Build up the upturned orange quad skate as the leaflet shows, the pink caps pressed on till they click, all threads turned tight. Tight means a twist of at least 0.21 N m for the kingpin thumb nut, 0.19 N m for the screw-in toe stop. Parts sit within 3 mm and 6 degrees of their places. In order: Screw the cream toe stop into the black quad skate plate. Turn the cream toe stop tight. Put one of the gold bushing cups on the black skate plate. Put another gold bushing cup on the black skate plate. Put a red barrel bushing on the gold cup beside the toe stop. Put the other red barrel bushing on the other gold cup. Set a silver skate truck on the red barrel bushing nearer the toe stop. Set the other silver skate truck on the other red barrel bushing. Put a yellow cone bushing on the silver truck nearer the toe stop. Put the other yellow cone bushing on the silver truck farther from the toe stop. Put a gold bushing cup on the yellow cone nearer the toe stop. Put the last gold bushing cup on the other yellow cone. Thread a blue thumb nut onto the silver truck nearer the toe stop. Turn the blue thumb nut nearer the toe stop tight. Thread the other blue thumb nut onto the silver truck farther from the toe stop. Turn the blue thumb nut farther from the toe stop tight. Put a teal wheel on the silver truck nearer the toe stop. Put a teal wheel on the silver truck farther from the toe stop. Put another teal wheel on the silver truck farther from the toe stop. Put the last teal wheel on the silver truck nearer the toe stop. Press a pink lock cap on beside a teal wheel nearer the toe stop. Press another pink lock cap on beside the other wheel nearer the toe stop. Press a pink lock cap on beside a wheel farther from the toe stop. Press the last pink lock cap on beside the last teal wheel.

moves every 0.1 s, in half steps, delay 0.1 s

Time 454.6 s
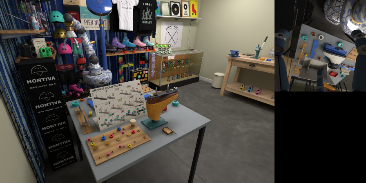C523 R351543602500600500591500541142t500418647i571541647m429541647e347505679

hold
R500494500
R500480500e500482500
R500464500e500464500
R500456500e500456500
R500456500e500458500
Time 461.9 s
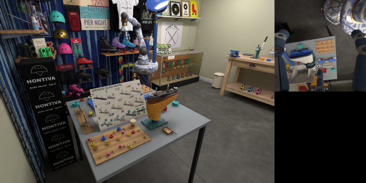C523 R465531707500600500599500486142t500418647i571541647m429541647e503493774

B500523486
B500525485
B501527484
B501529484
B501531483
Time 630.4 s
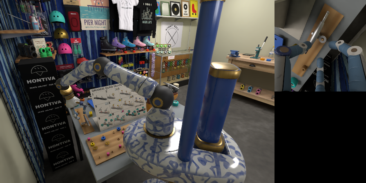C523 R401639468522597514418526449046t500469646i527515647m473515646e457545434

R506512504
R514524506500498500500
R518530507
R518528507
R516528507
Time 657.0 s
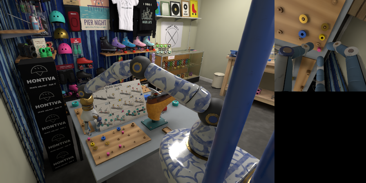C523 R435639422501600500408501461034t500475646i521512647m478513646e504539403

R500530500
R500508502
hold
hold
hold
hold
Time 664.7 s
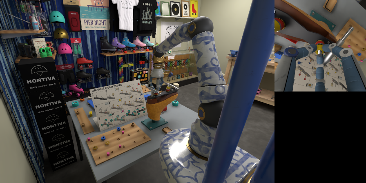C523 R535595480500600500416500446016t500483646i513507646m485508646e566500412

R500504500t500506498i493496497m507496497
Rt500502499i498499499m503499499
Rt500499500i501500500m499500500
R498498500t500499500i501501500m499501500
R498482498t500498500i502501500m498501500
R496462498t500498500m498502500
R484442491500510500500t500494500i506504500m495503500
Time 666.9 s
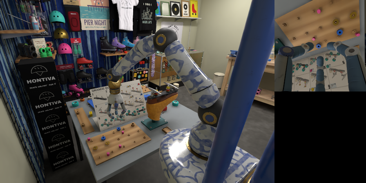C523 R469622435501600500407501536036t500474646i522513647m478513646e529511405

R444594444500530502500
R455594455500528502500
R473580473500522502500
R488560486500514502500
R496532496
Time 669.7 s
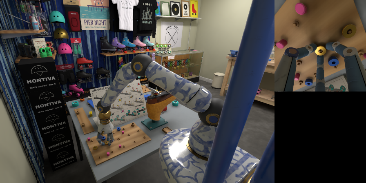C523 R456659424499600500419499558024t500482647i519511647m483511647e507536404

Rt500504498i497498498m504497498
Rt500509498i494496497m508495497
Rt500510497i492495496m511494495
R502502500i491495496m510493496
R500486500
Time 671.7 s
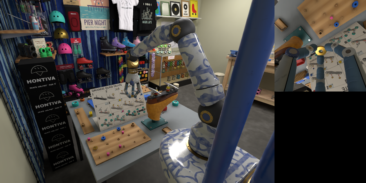C523 R498596463500600500415500553021t500484647i517510647m483510647e546502406

R596446573500496500500
R600450571500496500500
R602454569502496498500
R606458567502496498500
R610466567500496500500
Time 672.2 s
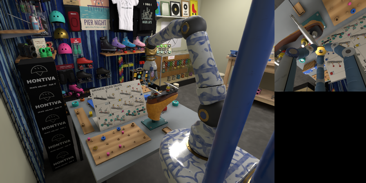C523 R526581481500600500413500549021t500484647i517510647m483510647e557500408

R612474564500496500500m509492495
R612488558500496498500
R604504551500496498500
R575524536
R543536519502498500500
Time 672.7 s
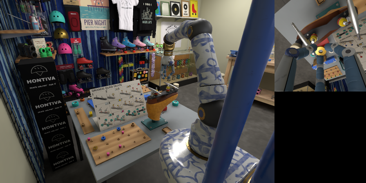C523 R555578495500600499411500546021t500483647i517510647m483510647e567502416

R516526507
R504508502
R500500500
hold
R500502498i493495497m511494495
R502516490
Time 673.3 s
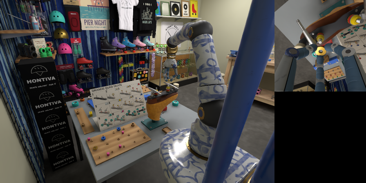C523 R559583497500600500411500545021t500483647i517510647m483510647e569504418

R501528482
R500526488
R500518496
R500514502
R500510504
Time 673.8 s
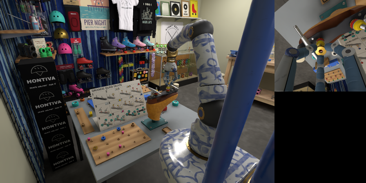C523 R559589494500600500411500545021t500483647i517510647m484510647e569503417

R500508504
R500508504
R500506502
R500504500
hold
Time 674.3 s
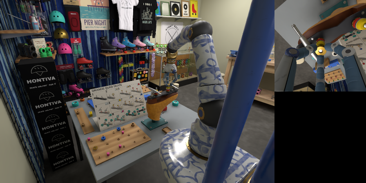C523 R559591495500600500411500545021t500483647i517510647m484510647e569504418

Ri493496497m510492495
hold
hold
R500510500
R500520498
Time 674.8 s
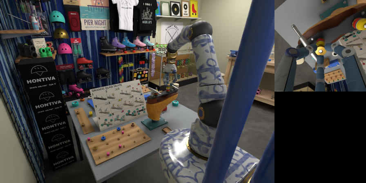C523 R559591495500600500411500545021t500483647i517510647m483510647e569504418

R500518500
R500510500
hold
hold
hold
Rt500504499i497498499m505496498
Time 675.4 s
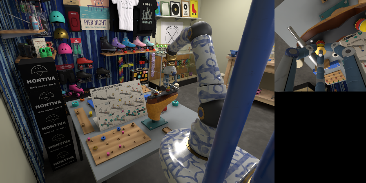C523 R559594495500600500411500545021t500483647i517510647m484510647e568505419

R500502500t500501500i499500500m501500500
Rt500499500i501500500m499500500
R500496500t500498500i501501500m498501500
R500480500i502501500m498501500
R496460498t500497500i503501500m497501500
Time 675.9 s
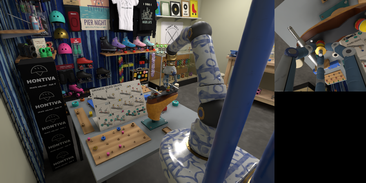C523 R559594495500600500411500545025t500481648i519511647m482512648e568504419

R478442493t500493499i505503499m495502499
R452434486500502500500i503502499m496501499
R419452471500504500500
R391478455498504500500m499500500
R380498448498504500500
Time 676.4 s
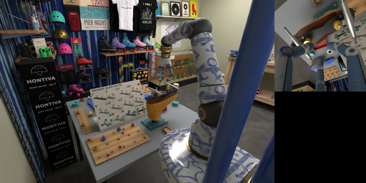C523 R546580491500600501412500547036t500474647i523513646m477513647e565501414

R382510444500504500500
R386520440500504500500
R388524438500504500500
R390530433498504500500
R390534431
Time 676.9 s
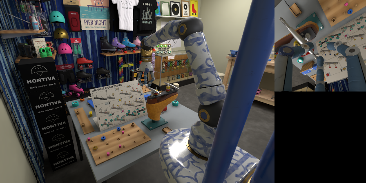C523 R513585476501600500414500550036t500474647i523513646m477513647e555501409

R396538429500504502500
R400542427500504502500
R404544425
R404548423500504502500
R405552421
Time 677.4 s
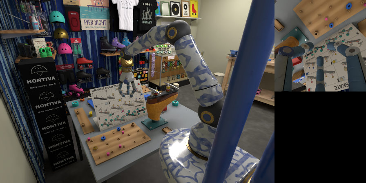C523 R484596457500600500415500553036t500474647i523513646m477513647e542504406

R411554421500504500500
R415558421
R417564419500502502500
R423568418500504502500
R427572420
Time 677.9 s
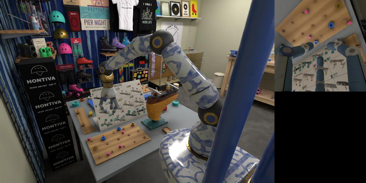C523 R460613436501600500417500556036t500474647i523513646m477513647e526512403

R433580422498502502500
R440588426498504502500
R450596436
R462600447500502502500
R479584469
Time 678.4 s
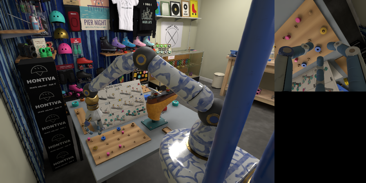C523 R443636417501600500418501558036t500474647i523513646m477513647e509528398

R492562486
R498534496
R500510500
hold
hold
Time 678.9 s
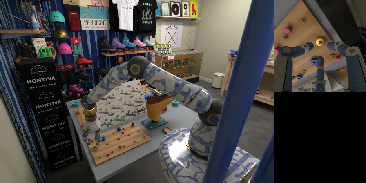C523 R440648414500600500419500558036t500474647i523513646m477513647e503536397

hold
hold
R500524500
R498546498
R498550498
R500540500
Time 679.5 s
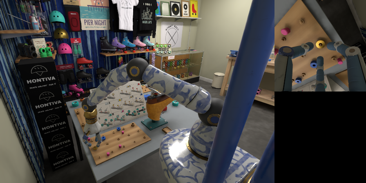C523 R440653414500600500419500558036t500474647i523513646m477513647e502540397

R502528500
R500518500
R500508500
hold
R500504500
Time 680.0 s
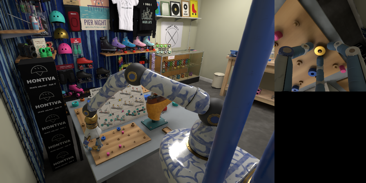C523 R440659414500600500419500558036t500474646i523513646m478512646e500544397

hold
Rt500503500i498499500m502500500
Rt500505500i496498500m504498500
hold
Rt500506500i496498500
Rt500505500i496498500m504498500
Rt500506500i496498500m505498500
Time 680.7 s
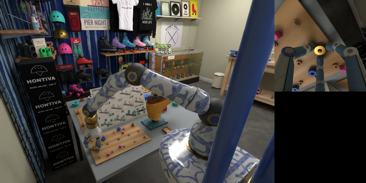C523 R440659414500600500419500558030t500478647i519511646m478512647e500544397

Rt500506499i496498500m504498500
Rt500506499i496497500m504498500
Rt500503499i498498499m502498499
Rt500506497i494496497m507496497
R500502500t500508496i492495495m510495495
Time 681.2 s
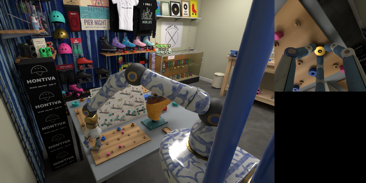C523 R440659414500600500419500558023t500481648i516510647m482510647e500544397

R500486500m509496496
R502464502500498500500
R514436514500490500500
R531418527500482500500
R549408542500476500500
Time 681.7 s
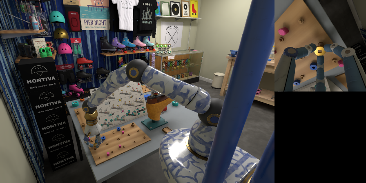C523 R442652415500600500417500555021t500481647i515509646m483510646e503538398

R564406556500472500500
R572410562500472498500
R578416566500472498500
R580420565500472498500
R582422569500472498500m507495497
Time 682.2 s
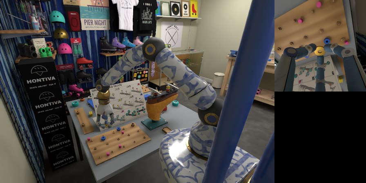C523 R459628428499600500406499533021t500481647i515509646m483510646e520518404

R584424569500472498500
R586426569500472498500
R588428569500470498500
R588430569500470498500
R590430569500470498500
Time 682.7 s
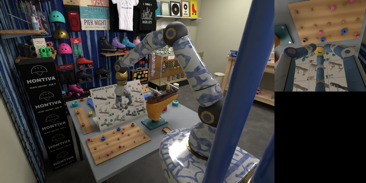C523 R482608446500600500400499507021t500481647i515509646m483510646e541504407

R592432567500470500500
R592434567500470500500i494494497m507495496
R592436569500470498500
R592440569500468498500
R594444569500468498500
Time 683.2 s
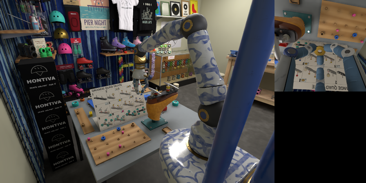C523 R508589463499600500402499479021t500481647i515509646m483510646e557498405

R596454567500466500500
R592470561500464500500
R567498544500470498500
R541520527502476498500
R516520513
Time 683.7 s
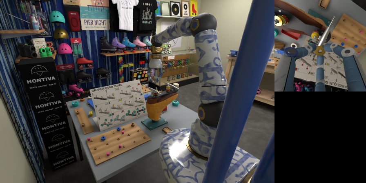C523 R532580479499600499413499450021t500481647i515509646m483510646e566498408

R504508502500496500500
hold
hold
R506516498502500496500
R510532496502500492500
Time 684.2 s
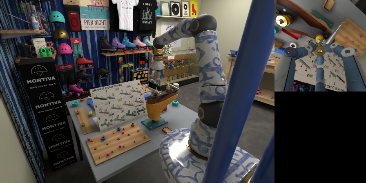C523 R535582480500600500416500445021t500481647i515509646m483510646e567498409

R506532498
R500522500
R498512500
R496510500i493495496m506495497
R496510502
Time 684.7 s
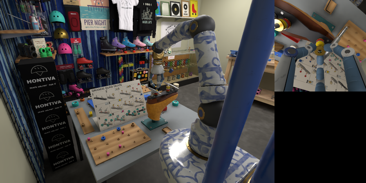C523 R536589480503600500417503445021t500481647i515509646m483510646e566499410

R498508502
hold
R500502500
R500502500
hold
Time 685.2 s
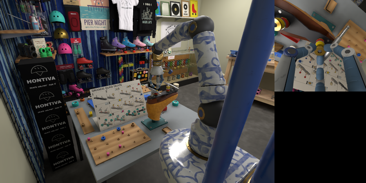C523 R535591480503600500417503445021t500481647i515509646m483509646e566500411

hold
hold
R500510500
R502520500
R502518500
R500508500
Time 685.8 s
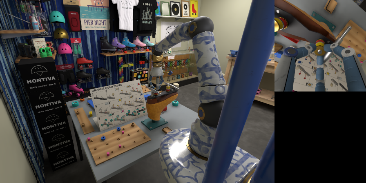C523 R535593480503600500417503445021t500481647i515509646m483509646e566500412

hold
R500502500
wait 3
R500504500t500504499i497497499m503498499
Rt500499500i499500500m501500500
Ri501501500m499501500
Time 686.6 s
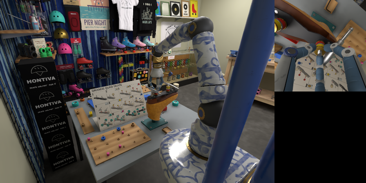C523 R536594480503600500416503445022t500481647i515509646m482509646e566500412

R500498500t500498500i502501500m499501500
R500482500t500498500i502501500m498502500
R496462498t500497500i503502500m498502500
R482442491500498500500t500494500i505503500m495503500
R461436481498494500500i505503500m496502500
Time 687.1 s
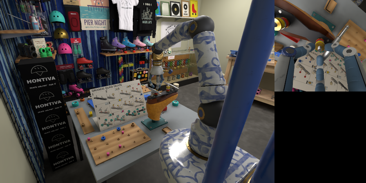C523 R535589480503600501417503445028t500477647i518511646m480511646e566500411

R427468466498490500500
R398508453500486500500i502501501
R390536445500486500500m500501501
R394548443498488502500
R398556443498490502500i501500500
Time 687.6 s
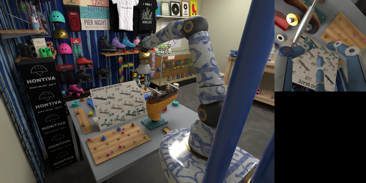C523 R511587469503600500423503436038t500473647i523513647m476513647e559500409

R400560445500490502500
R402564445500490502500
R404568443500490504500
R406570443500490502500
R410572445500490502500
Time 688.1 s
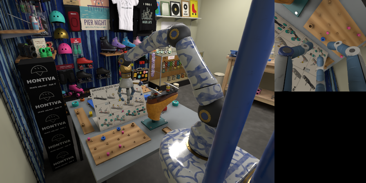C523 R484605455502600500429501429038t500473647i523513647m477513647e545507413

R412576445500490502500
R414578445500490504500
R418582445500490504500
R422586446500490502500
R430590452500492502500
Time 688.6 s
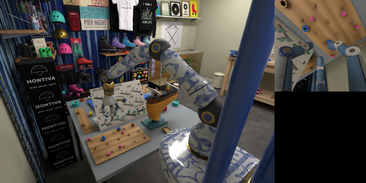C523 R460627441501600500436501423038t500473647i524513647m477514647e526521416

R441590458500492504500
R463576473500492504500
R482558487
R494530496502498502500
R498508500
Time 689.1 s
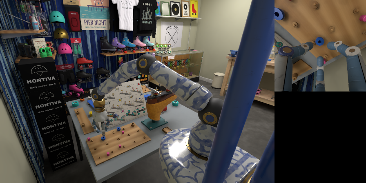C523 R448647433500600500441500419038t500473647i524513647m477514647e512537415

hold
hold
R502522502
R504544502
R502548502
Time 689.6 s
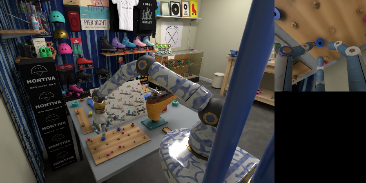C523 R448650433500600500442500419038t500473647i524513647m477514647e512539415

R500540502
R500528500
R502518500
R502508500
hold
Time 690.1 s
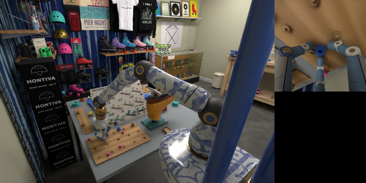C523 R448659433500600500442500419038t500473647i524513647m477514647e509545416

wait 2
Rt500506500i495498500m505497500
hold
Rt500506500i495497500m505497500
Rt500506500i495497500m506497500
Rt500506500i495497500m505497500
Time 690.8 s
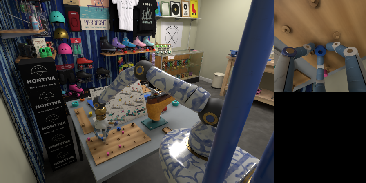C523 R448659433500600500442500419028t500479647i519511647m481511647e509545416

Rt500502499i499499499m502499499
Rt500505497i494496497m507495496
Rt500509495i489493494m512492493
Rt500512494i485492492m515491491
Rt500511495m514491492
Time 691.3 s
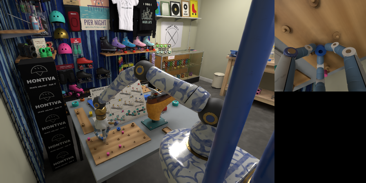C523 R448659433500600500442500419023t500481647i518510647m483510647e509545416

R500490500
R500472500
R504444504500504500500
R512416510500510500500
R525398517498516500500
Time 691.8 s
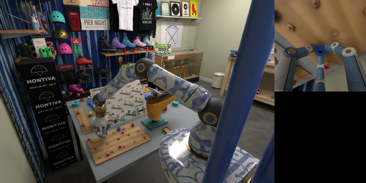C523 R449653434500600500441500420022t500482646i517510646m484510646e511541415

R541390529498522498500
R557390540500526498500
R570396548500528498500
R578404552498530498500
R584412557498532500500
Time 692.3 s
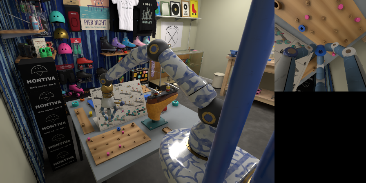C523 R461624442500600501425500434022t500482646i517510646m484510646e526520414

R590418559500532498500
R594424561500532498500
R596430563498532498500
R598434565498532498500
R598436565500532498500
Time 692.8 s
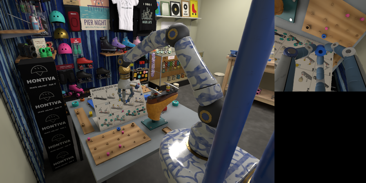C523 R486602457499600500409500459022t500482646i517510646m484510646e545506411

R602438565500534498500
R602444563500534500500
R604448565500534500500
R606450565500534498500
R606456565500536498500
